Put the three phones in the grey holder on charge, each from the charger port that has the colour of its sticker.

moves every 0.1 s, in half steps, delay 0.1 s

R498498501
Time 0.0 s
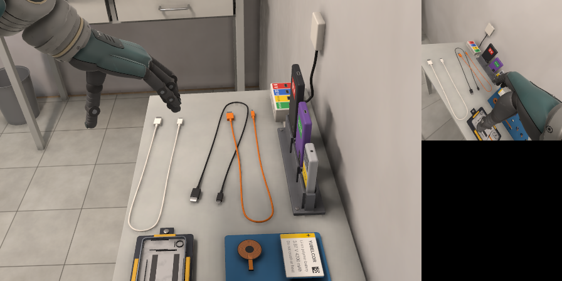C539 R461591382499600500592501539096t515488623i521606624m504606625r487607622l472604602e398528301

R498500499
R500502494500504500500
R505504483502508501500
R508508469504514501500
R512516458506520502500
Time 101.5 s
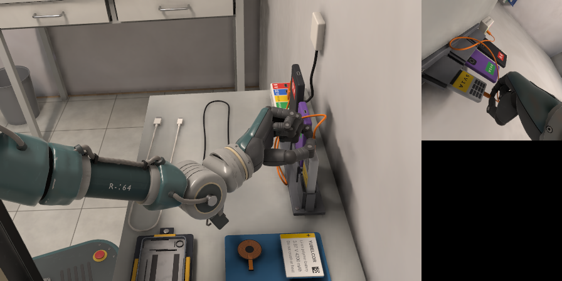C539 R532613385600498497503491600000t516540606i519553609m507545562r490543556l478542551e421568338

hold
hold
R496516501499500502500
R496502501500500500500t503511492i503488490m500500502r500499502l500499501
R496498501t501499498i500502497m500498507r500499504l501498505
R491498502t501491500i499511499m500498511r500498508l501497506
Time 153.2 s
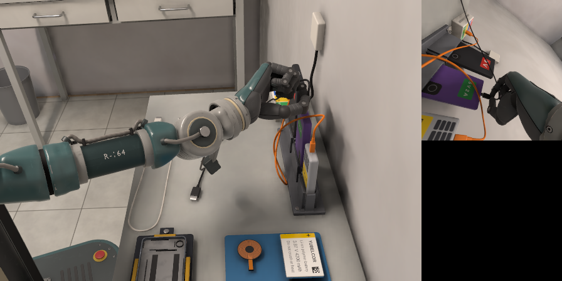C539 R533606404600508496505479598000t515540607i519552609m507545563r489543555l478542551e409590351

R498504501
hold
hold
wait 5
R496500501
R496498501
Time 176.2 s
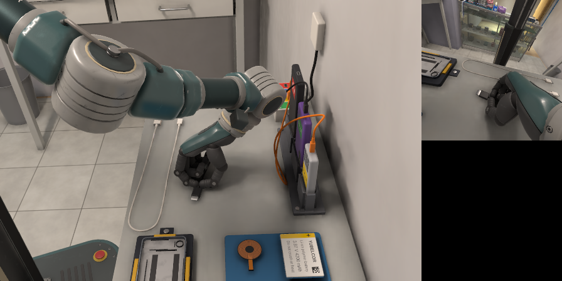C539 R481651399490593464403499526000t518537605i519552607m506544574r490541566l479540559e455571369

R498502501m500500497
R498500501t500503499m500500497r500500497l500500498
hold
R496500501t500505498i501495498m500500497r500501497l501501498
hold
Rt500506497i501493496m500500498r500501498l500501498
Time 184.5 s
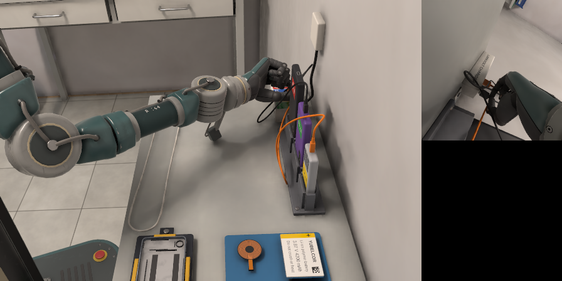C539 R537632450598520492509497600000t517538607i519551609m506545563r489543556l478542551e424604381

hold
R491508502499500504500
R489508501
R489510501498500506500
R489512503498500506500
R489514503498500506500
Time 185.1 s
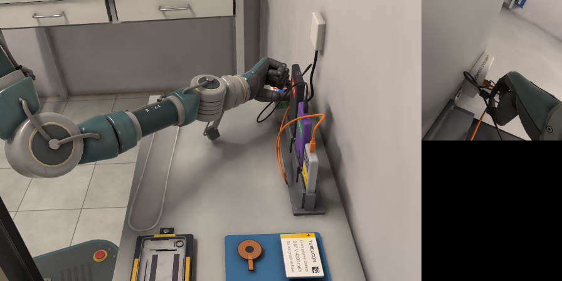C539 R536632449597523492509497600000t517538607i519552609m506545563r489543556l478542551e427601378

R487514503500500506500
R489516501
R491516502
hold
hold
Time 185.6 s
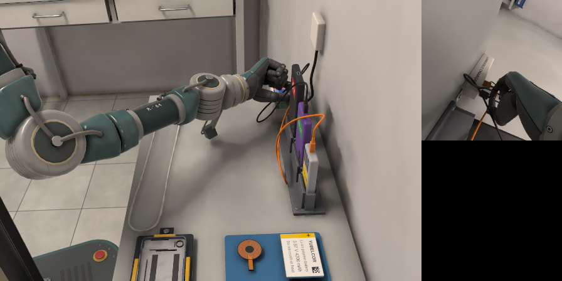C539 R535632450596525492509497600000t516538607i519552609m506545563r489543556l478542551e427601377

hold
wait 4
R491518502
R491522502
R491524502
R493522502
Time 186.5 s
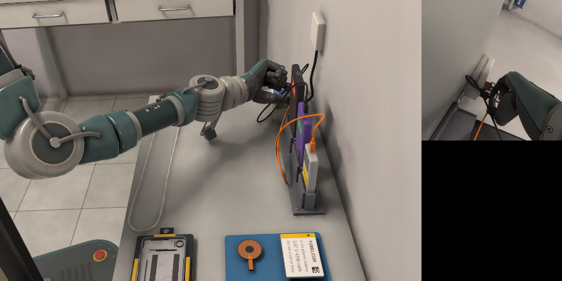C539 R535633450596525492509497600000t516539606i519552609m506545563r489543556l478542551e426602378

R494524500
R496526499
R496528499
R496530499
hold
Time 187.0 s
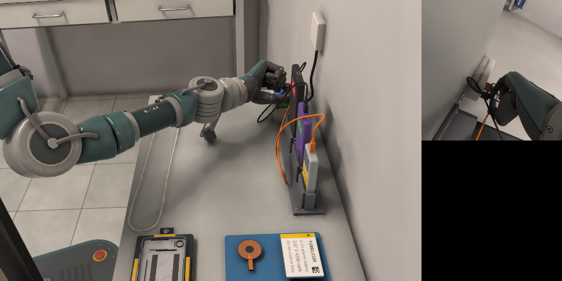C539 R535634450597525492509497600000t514539606i519552609m506545563r489543556l478542551e425603379

hold
hold
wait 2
R496514499498500501500t506516490i504484487m500500501r500500501
R498500501500500500500t505506496i502494493m500499505r500499504l500499501
R496496501t504496499i500506497m500499510r501498508l501499504
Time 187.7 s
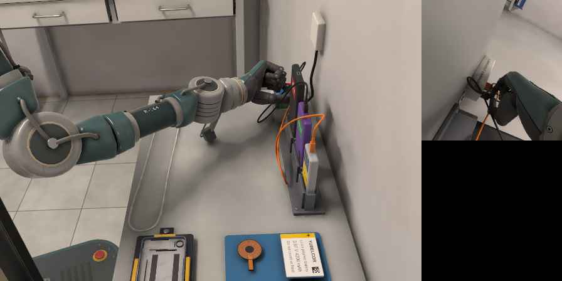C539 R535634450597525492509496600000t515539606i519552609m506544564r490542557l478542551e425602378

R491496502t503491502i499511499m500500507r500498505l501498505
R481494503t501490502i498512500m500500506l500499504
R470486504t500493501i498508501m500500503r500500502
R459480505503502503500t500498499i499502500l500500502
R449476505508504508500r500500502
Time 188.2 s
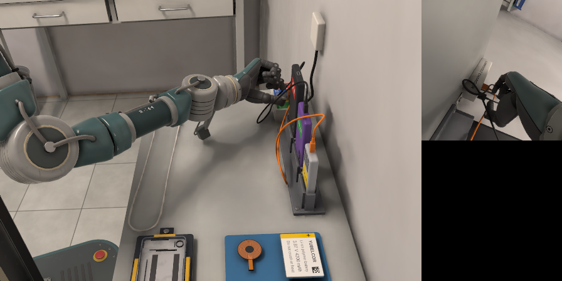C539 R529631450596526492510495599009t518530607i517565608m506543574r490541564l478540557e424601374

R435478503517506521500r500500502
R423482502526508534500l500500502
R417486500530512541500
R417490500528518543500
R418494502526522542500l501499501e488486474
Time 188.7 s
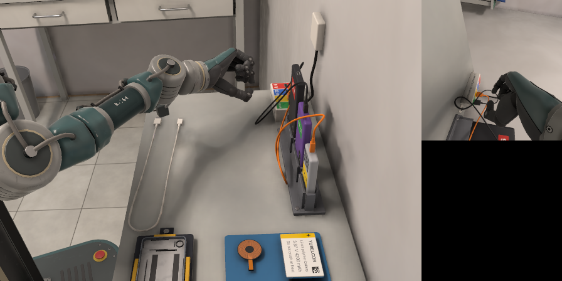C539 R509628450583555492524479595009t518530606i518564608m506543574r490541565l478540559e421595362

R423496502524524542500e484494483
R428498499520528541500
R432500500520532541500
R437504501519534538500
R442506501517538536500
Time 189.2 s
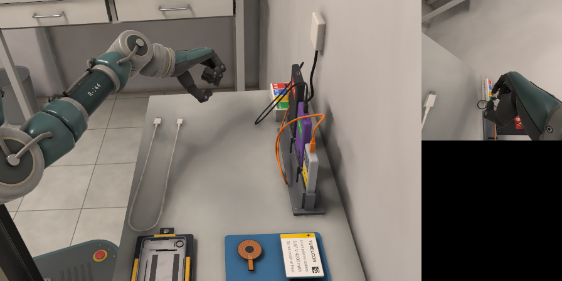C539 R489629450553584487556476579009t518530606i518564608m506543574r490541566l479539560e415598362

R449508498516540531500
R453508497515542529500
R457510498513544527500
R461512500514546525500
R468516497515548523500
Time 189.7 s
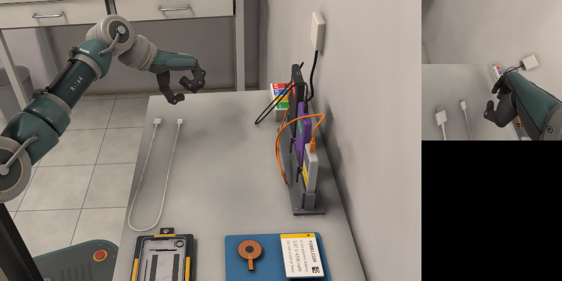C539 R476632449523596486587486547009t518530606i518564608m506543574r490541566l479539560e404607373

R472518496515548521500e464526548
R476518497514548516500e464522546
R478522496515548514500
R480524497516546511500
R482526497514542508500
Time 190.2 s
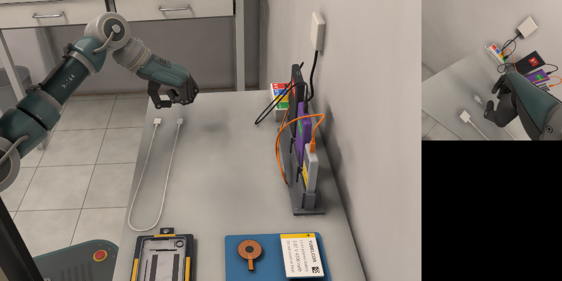C539 R469638448503600495600497503009t518530606i518564608m506543574r490541566l479539560e393613386

R488530499509530505500
R492534500504514501500
R496522501502504501500
hold
hold
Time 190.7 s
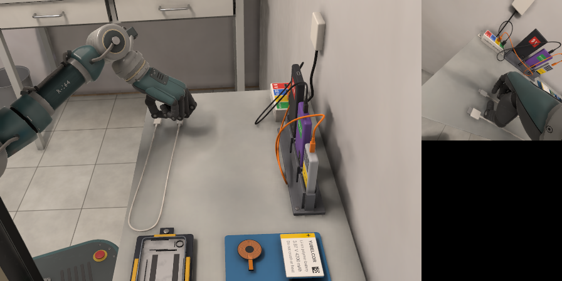C539 R467644448500600500599500489009t518530606i518564608m506543574r490541566l479539560e388613390

R498498501
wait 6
R502502501
R504506499
R507508498500502500500
R507508498
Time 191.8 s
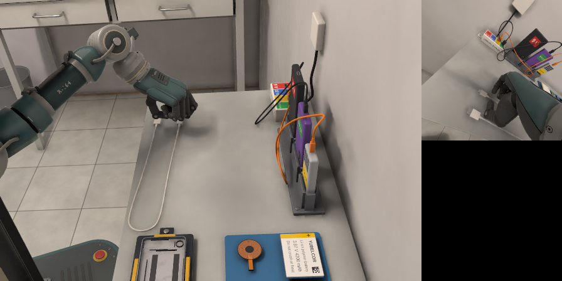C539 R468645447500600500599500489009t518530606i518564608m506543574r490541566l479539560e388613390

R504508499
R502508499
R502508499
R500510500
R499510502
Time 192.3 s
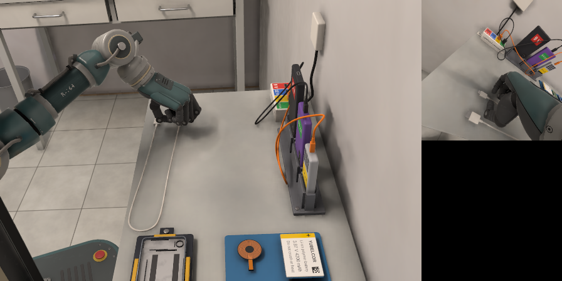C539 R470647447500600500599500488009t518530606i518564608m506543574r490541566l479539560e389613390

R498510501
R498510501
R498510501
R498508501
R498506501
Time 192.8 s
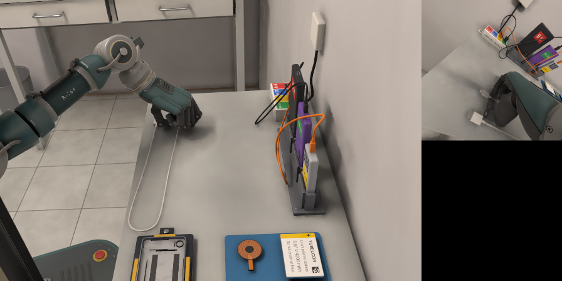C539 R470650447500600500599500488009t518530606i518564608m506543574r490541566l479539560e388613389

R498506501
R499504502
R498506501
R498498501
R498498501i500500501
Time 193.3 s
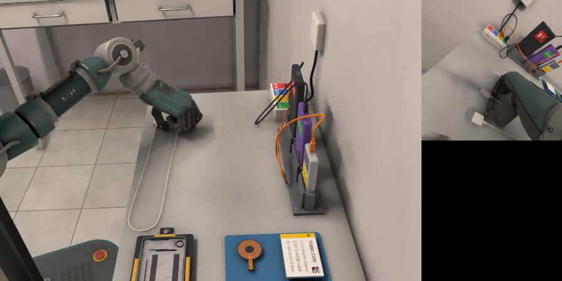C539 R470651447500600500599500488008t518530606i518564607m506543574r490541566l479539560e388613389

hold
hold
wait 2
R498504501498502499500t500505500i500495500
R498506501
hold
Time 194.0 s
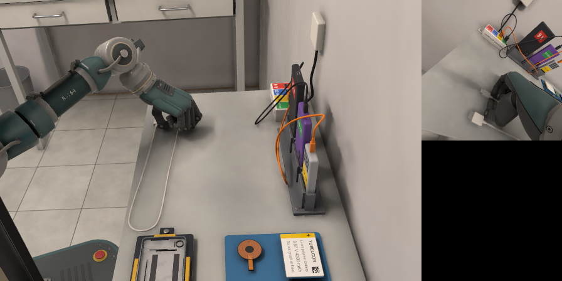C539 R470651447501600500599499487003t518533606i518560607m506543574r490541566l479539560e388614390

R496506501i500496501
Ri500496501
Rt500501501i500496501
Rt500502501i500496501
Rt500503500i500496500
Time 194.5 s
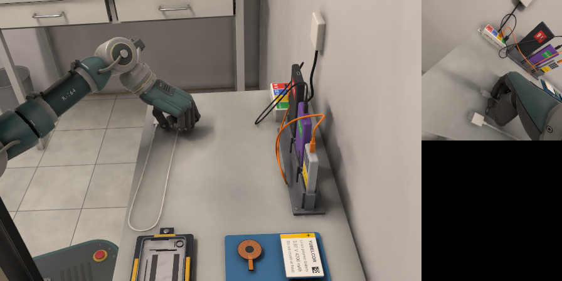C539 R470651447501600500599499487000t517536606i519555607m506543574r490541566l479539560e388614390

Rt500503500i501496500
Rt500503500
Rt500501499i500498500
Rt500503498i500496499m500500498r500500499l500501498
Rm500500497r500500497l500500498
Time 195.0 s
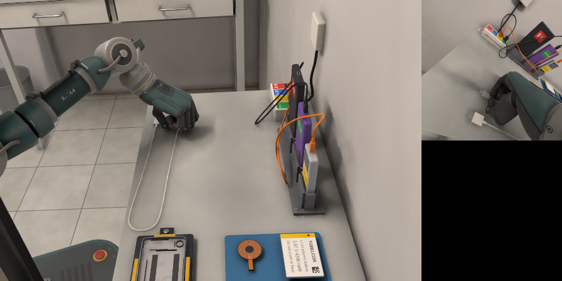C539 R470651447501600500599499487000t517537606i519553607m506543573r490541565l479539559e388614390

R498504501l500500497
R498502501m500500498l500500498
hold
R496502501
hold
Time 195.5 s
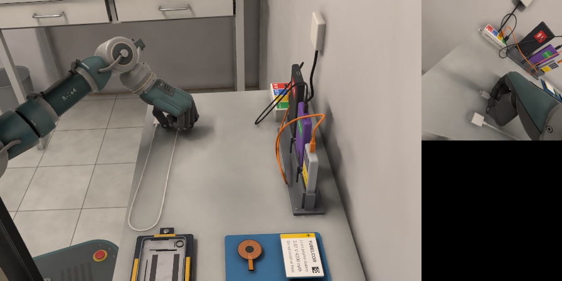C539 R470651447500600500599500487000t517538606i519552607m507544570r490541563l478539557e388614390

hold
R498502501t501504498i501496498m500500499r500501499l500501499
hold
Rt501506497i501495497m500500498r500501498l500501498
hold
hold
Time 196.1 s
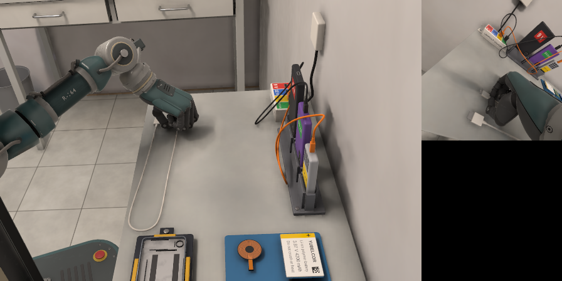C539 R470651447500600500599500487000t517538606i519552607m507544569r490542561l478541555e388614390

Rt501507496i501493496m500500498r500500498l501500499
hold
Rt501509496m500501498l500500499
Ri502492495m500501498r500501498l500500499
Rt501510495i502491495l500501499
hold
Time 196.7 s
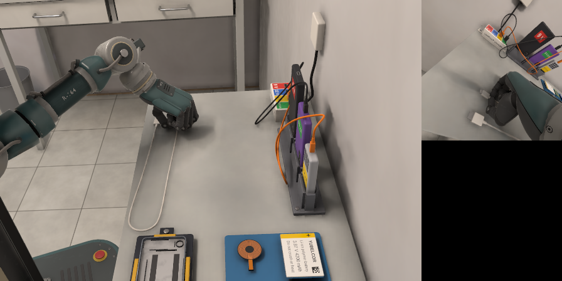C539 R470651447500600500599500487000t517538606i519552608m507545565r490542558l478541553e388614390

R499498502t501511494i502490494m500500499l500501499
R502478501495496496500t502512494i503489493
R509456498490492491500t502513493
R518442497480482482500t501511494i502490493m500500499r499500499
R526436495471472476500t501508496i502492495l500500499
